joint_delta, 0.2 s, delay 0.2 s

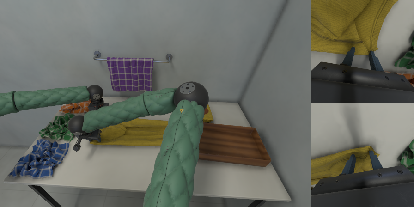R joints 110 19 -114 117 -102 69 -80, 671 71 25, 34 0 -94, 0 100 0, 41. L joints 97 31 -102 93 95 -81 61, 832 79 23, 0 0 -100, 0 100 0, 42. Torso joints 488. Base. Camera 147 -282 745, 77 3 -64, 5 -100 2

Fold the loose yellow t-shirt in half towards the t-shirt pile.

R497499498500496499503500 L497500499501497502501500 B500500500
